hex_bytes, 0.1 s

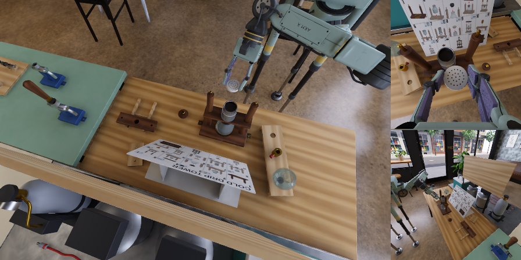R 125 580 435, -31 79 -52, -86 0 51, 51. Base. Camera 843, -3 92 39, 100 3 0

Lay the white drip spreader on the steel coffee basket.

8CA79F872800800800A84800800800
